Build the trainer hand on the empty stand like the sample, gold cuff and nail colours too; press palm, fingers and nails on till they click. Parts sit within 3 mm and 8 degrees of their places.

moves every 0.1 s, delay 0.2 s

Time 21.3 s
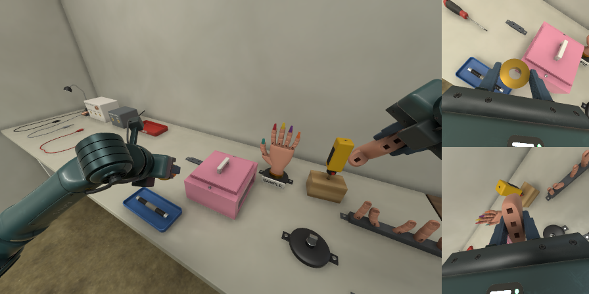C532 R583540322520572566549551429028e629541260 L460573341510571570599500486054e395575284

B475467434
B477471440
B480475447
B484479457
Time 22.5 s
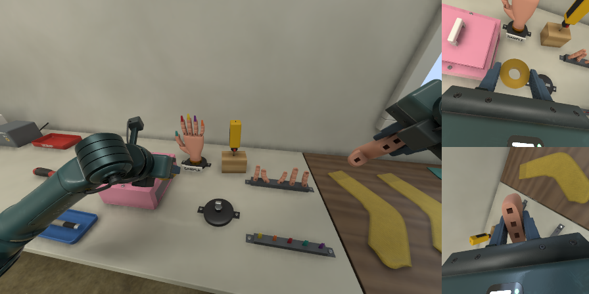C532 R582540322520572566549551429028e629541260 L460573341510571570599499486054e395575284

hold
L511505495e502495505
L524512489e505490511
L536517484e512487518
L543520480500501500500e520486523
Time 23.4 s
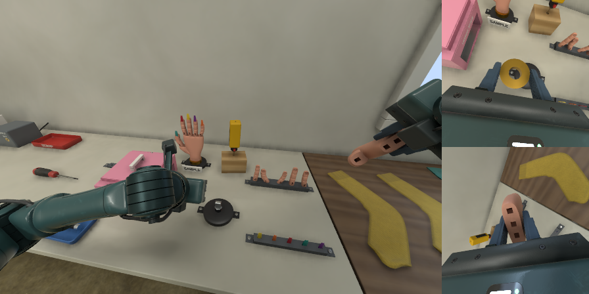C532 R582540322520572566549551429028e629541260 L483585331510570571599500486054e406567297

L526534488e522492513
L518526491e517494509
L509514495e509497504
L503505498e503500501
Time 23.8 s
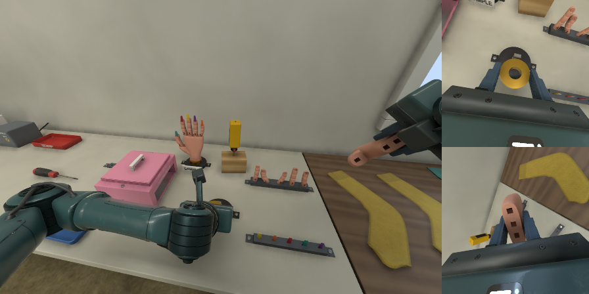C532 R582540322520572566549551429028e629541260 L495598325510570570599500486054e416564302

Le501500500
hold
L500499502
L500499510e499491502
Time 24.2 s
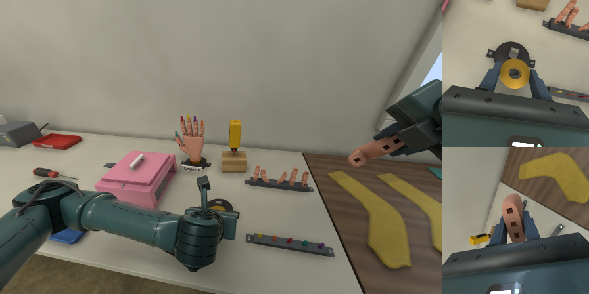C532 R583540322520572566549551429028e629541260 L496600325510570570599500486054e417564303

L500499520e496482504
L501500527e496482504
L501500529
L501502524499500500500
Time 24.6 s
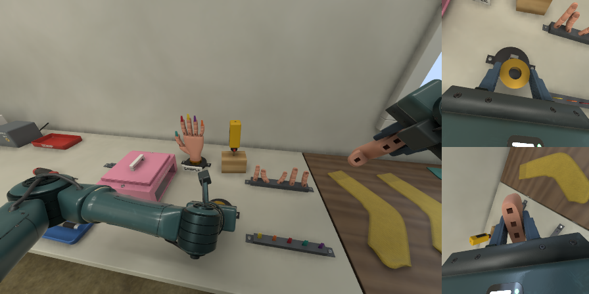C532 R582540322520572566549551429028e629541260 L496599332510570570599500486054e416558304

L500504517
L500508509
L500512503
L500514500
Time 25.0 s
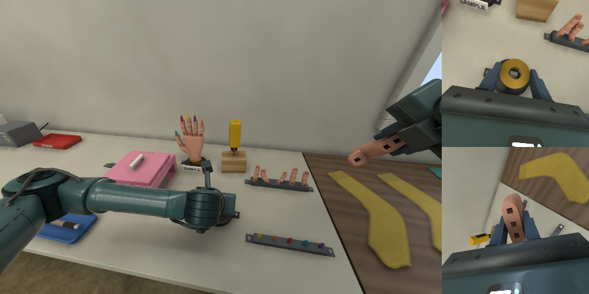C532 R582540322520572566549551429028e629541260 L496601340510571569599500486054e416558304

L500515499
L500513500
L500511500
L500510499
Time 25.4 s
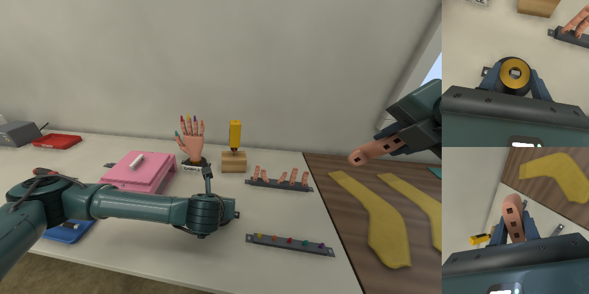C532 R582540322520572566549551429028e629541260 L496607340510571570599500486054e416561303

L500510499
L500507500
hold
hold
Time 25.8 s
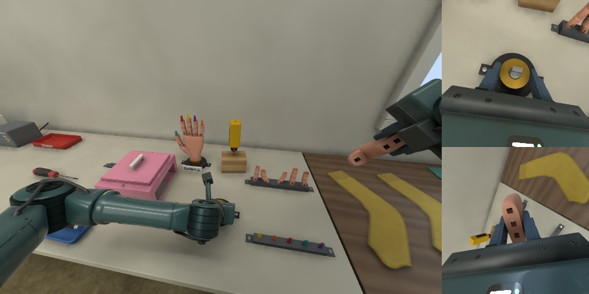C532 R582540322520572566549551429028e629541260 L496611340510571570599500486054e416563303

L500501500500500499518
hold
hold
L500500500
hold
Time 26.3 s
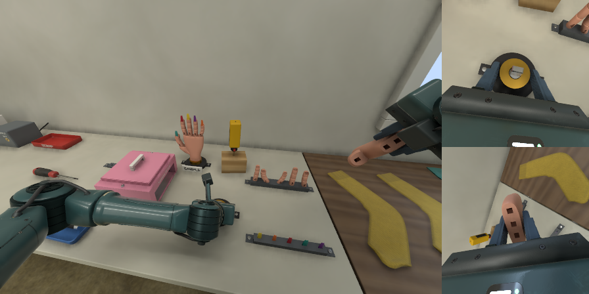C532 R583540322520572566549551429028e629541260 L496611340510571570599500486069e416564302

hold
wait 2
R487504502497503502500e493496517 L500487500e500499500
R473509505494506504500e485491535 L499472500500501500528e498483504
R459513508490509507500e477483545 L496458499502505499500
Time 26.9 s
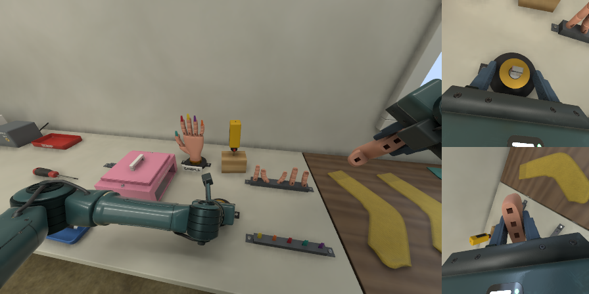C532 R581540323520574565547551428028e628540263 L496609340510571570599500486072e415564302

R451516508488511508500e472475546 L492451497504509497538
R447516509488512508500e467474545 L485453493506513495500
R445516509488511509500e464475540 L477459491507515494500
R445516509488511509500e463475534 L472466488507517494500
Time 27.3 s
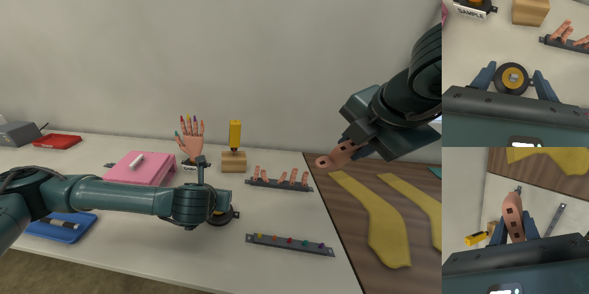C532 R562547326520585549530542414028e617532282 L493591338521567572597497474074e406553301

R445515509488511509500e461473529 L471467487507517494500
R444515509488511508500e460473525 L470468486507517495500
R444515509489511508500e459474521 L469468486507517495500
R445517510490510508500e457476518 L469469486507517494500
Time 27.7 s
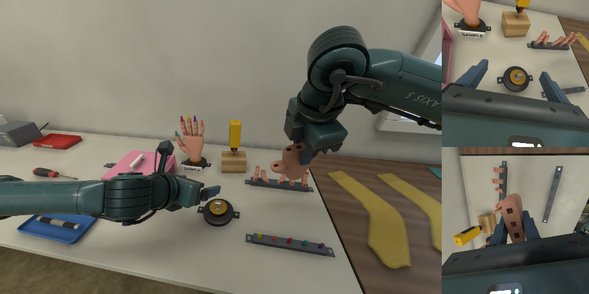C532 R539554330516594529511528405028e600521295 L481577333544557570587493452110e383546283

R447519510490509508500e459489518 L470469486507517494500
R454521509492508507500e464503518 L473471488507515495500
R460522507493507506500e469511516 L476474490506513495500
R464521506494506506500 L478478490505512496500
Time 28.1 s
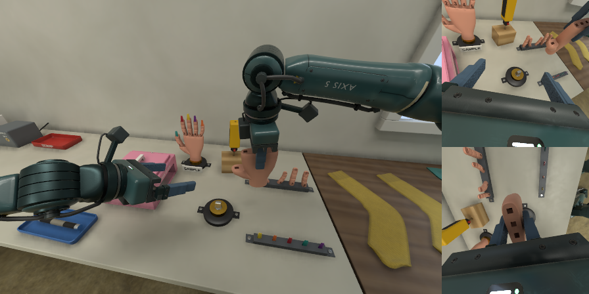C532 R518562334509599514495514401028e583516303 L468564328563546562573492432110e368540257

R466521506494505505500 L478480490505512496500
R466521507494505505500 L479481490505512496500
R470521506495504504500 L479484490505513496500
R478521504497503503500 L479491489505514496500
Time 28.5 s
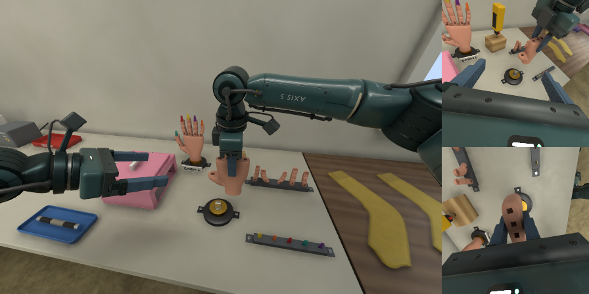C532 R503570337503600504487504401028e571521308 L459555324576537554560493420110e364540241

R486519502498502502500 L479498488506514495500
R492512501 L482514488506514494500
L485530490506514495500
L491536493505511496500
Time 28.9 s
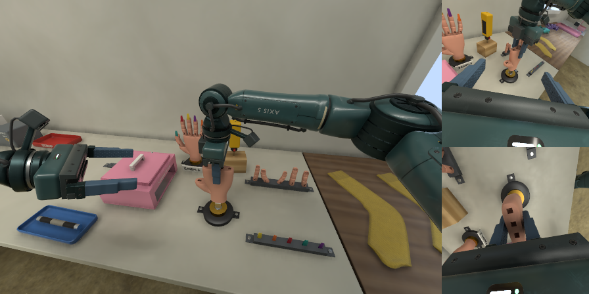C532 R496578338500600500483500401028e565526310 L450555319587528541543496410110e364541232

L496531496504507498500
L499519499
hold
L500501500500500500500
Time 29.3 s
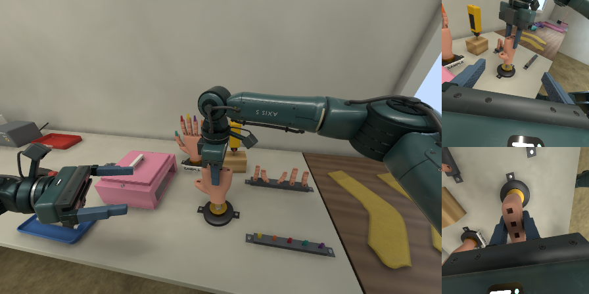C532 R496578338500600500483500401028e565526310 L447567317592522532533500406110e364541233

R500499500500501500500
hold
hold
R501503500500499500500
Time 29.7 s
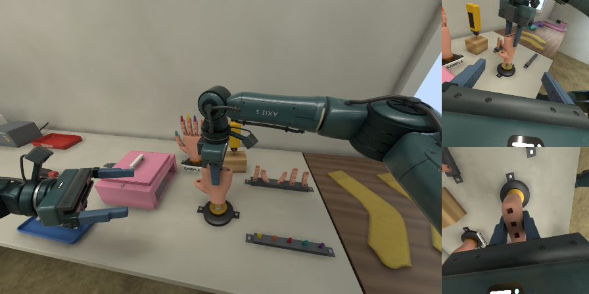C532 R496578338500600500483500402028e565526310 L447567317592522532533500406110e364541233

R502506500501498501500
R502508500
R501507500500499500500
R500507500
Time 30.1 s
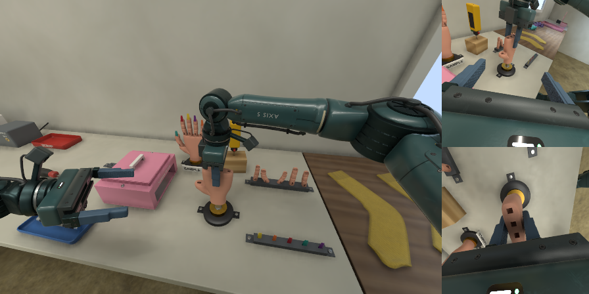C532 R496580338499600501484501401028e567527310 L447567317592522532533500406110e364541233

R500509500
R500511500
R500512500
R500508499
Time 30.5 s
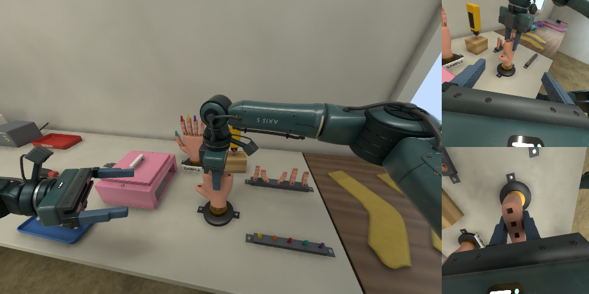C532 R496584338500600501485501401028e566529310 L447567317592522532533500406110e364541233

hold
R500499500
hold
R500500500
R500506500
R500512500
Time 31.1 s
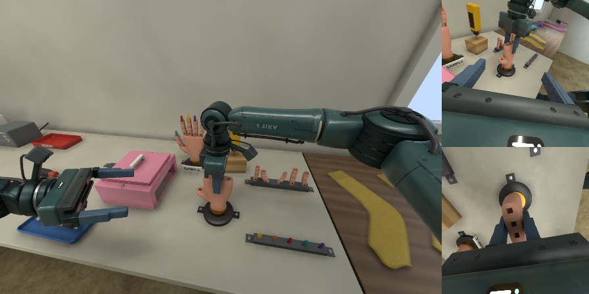C532 R496587338500600501485501401028e567530310 L447567317592522532533500406110e364541233

R500517500
R500523500
R501523500
hold
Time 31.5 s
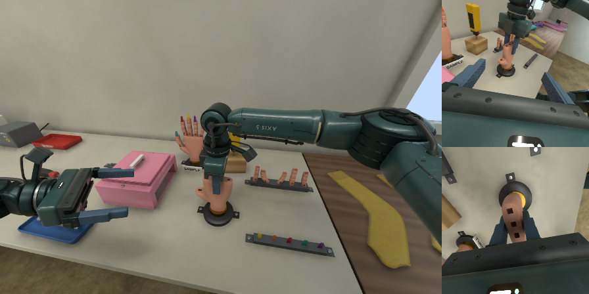C531 R496587339499600501485501401028e567531311 L447567317592522532533500406110e364542234

hold
L500501502
R501522500
R501516500
R501509500
R501502500
